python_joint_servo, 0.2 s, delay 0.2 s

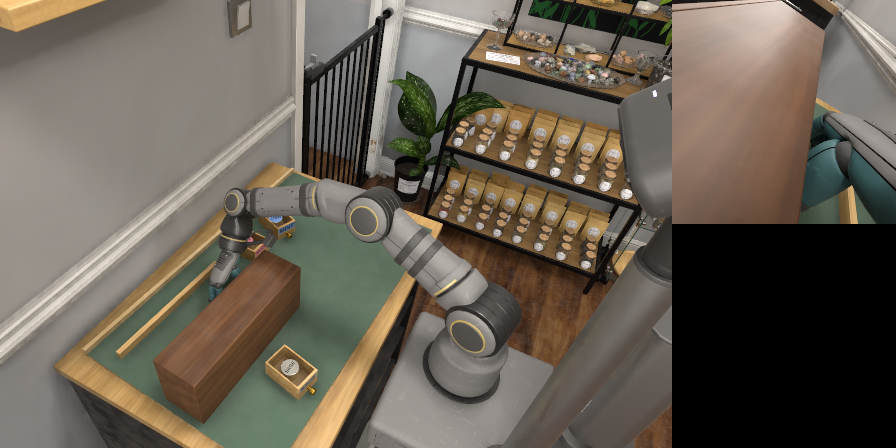R joints 15 63 19 55 20 72 -86, 561 56 65, -24 2 -97, 21 98 -3, 25, tips 13 21 104, 18 58 105, 4 58 105. Torso joints 481. Base. Camera 98 594 939, 29 -68 -68, -89 -45 7
arm.servo_j([0.269, 1.096, 0.340, 0.966, 0.354, 1.256, -1.496])
arm.gripper.move(0.025)
arm.move_thumb(0.013, 0.021, 0.104)
arm.move_index(0.018, 0.058, 0.105)
arm.move_middle(0.004, 0.058, 0.105)
torso.move(0.481)
base.move(0.000, 0.000, 0.000)

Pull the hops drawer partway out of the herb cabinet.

arm.servo_j([0.269, 1.095, 0.339, 0.966, 0.354, 1.257, -1.495])
arm.gripper.move(0.015)
arm.move_thumb(0.013, 0.026, 0.104)
arm.move_index(0.018, 0.053, 0.105)
arm.move_middle(0.004, 0.053, 0.105)
